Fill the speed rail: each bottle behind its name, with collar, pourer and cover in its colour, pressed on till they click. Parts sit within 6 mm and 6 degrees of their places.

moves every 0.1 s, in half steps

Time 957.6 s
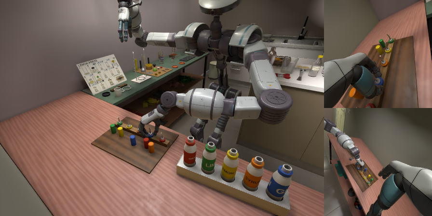C531 R443544542500600499489499401119t521486652i530630654m506630655e454565652 L477661439501600500599499514027t522465653i534418655m509418654e609598400

L503450499
L511424496
L524410492500498500500e520452483
L550412485500494500500t500491498
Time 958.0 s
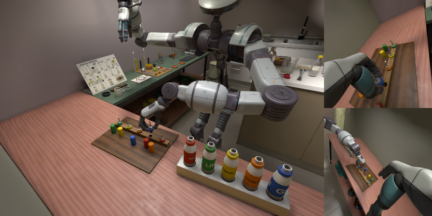C531 R443544542500600499489499401119t521486652i530630654m506630655e454565651 L479647438500600499599500514026t522465653i533418654m509418654e612591397

L574428477501490498500i500505499m500505498
L592450468501488498500t501489498
L599464463501486498500
L600472456501484498500i499505499e606470495
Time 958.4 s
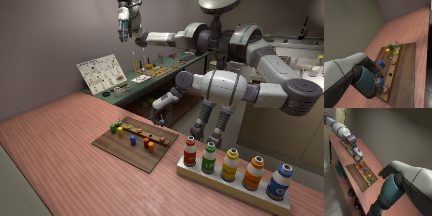C531 R443544542500600499489499401119t521486652i530630654m506630655e454565652 L497635432500600500597500523026t521465653i534418654m509419654e630584395

L597474450501484498500e607466500
L593474444501486498500e607466505
L592476441501486498500e606468511
L590474438501484498500e604468516
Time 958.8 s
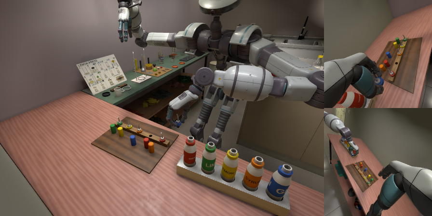C531 R443544542500600499489499401119t521486652i530630654m506630655e454565651 L518629421500600500594500533026t521465653i534418655m509418654e653578396

L588472437500484500500e603466523
L586476436500484500500e598466527
L586474436501484498500
L585472433501486498500
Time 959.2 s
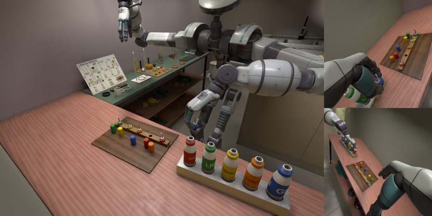C531 R443544542500600499489499401119t521486652i530630654m506630655e454565652 L536623408500600500590500544026t521465653i534418655m509418654e674570402

L584476431501486498500
L583474430500484500500
L583472430498484499500
L583472430499484497500
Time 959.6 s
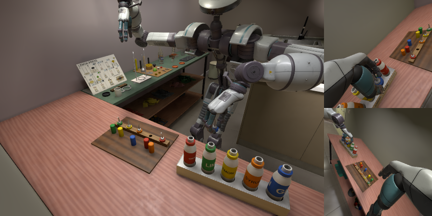C531 R443544542500600499489499401119t521486652i530630654m506630655e454565652 L555617394500600500584500554026t521465653i534418655m509418654e692564411

L580472430501484498500
L579474428500486500500
L578474425500486500500
L577474422498484499500
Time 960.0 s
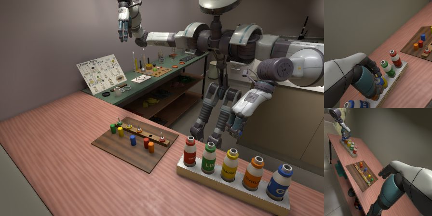C531 R443544542500600499489499401119t521486652i530630654m506630655e454565652 L572611379500600500578500563026t521465653i534418655m509418654e705558420

L575474422498484499500e538494531
L572474420501484498500e529496526
L568472413500484500500e521496520
L562478408500484500500
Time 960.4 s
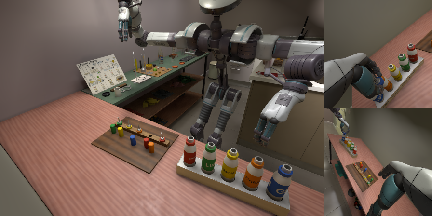C531 R443544542500600499489499401119t521486652i530630654m506630655e454565652 L588606362500600501570499571026t521465653i534418655m509418654e711557426

L553484408498486499500
L545502420499488497500
L533520438498492499500
L518532464498496499500
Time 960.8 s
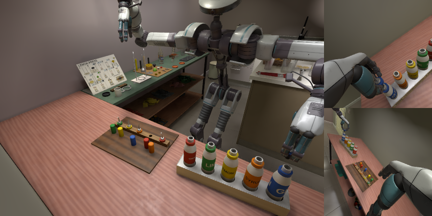C531 R443544542500600499489499401119t521486652i530630654m506630655e454565652 L598606345501600501564499577026t521465653i534418655m509418654e711556426

L507532486
L501522498
hold
L499500502t500490497
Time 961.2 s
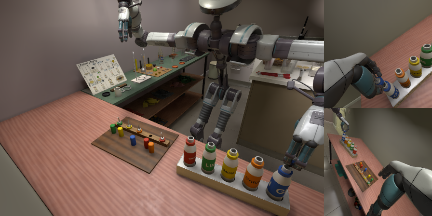C531 R443544542500600499489499401119t521486652i530630654m506630655e454565651 L599610343501600500563499577026t521465653i534418655m509418654e711556426

hold
hold
hold
L499504502500500504500
